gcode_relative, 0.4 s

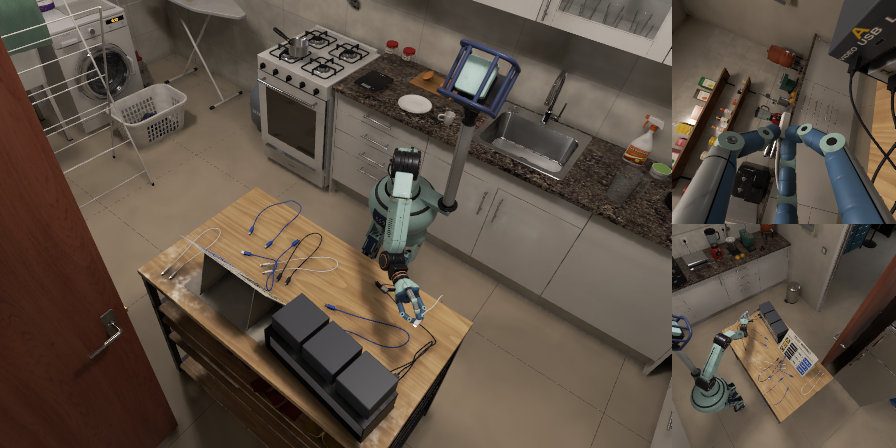R 602 455 248, 59 81 1, -12 10 -99, 3, tips 0 -12 146, 8 5 145, -2 7 143. Base. Camera 1491 717 1574, -57 -40 -72, -62 78 6

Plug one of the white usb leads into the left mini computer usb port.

G91 G1 X-69.2 Y-0.1 Z61.5 A0.2 B0.9 C3.9 S19.8
